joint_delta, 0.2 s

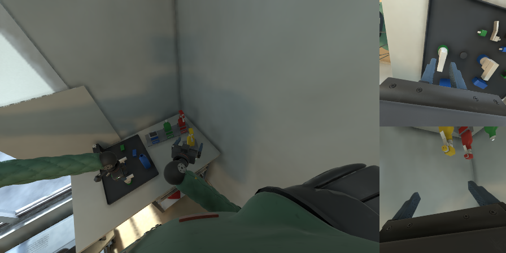R joints -7 13 -43 140 -63 -96 54, 491 -130 349, 78 -52 -35, 56 83 0, 110. L joints 79 56 -125 121 58 -58 4, 523 287 117, 0 0 -100, 95 31 0, 31. Torso joints 944. Base. Camera 134 -18 901, 63 -19 -75, -29 -96 0

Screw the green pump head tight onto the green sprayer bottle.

L479489501479488514502500 B500500500
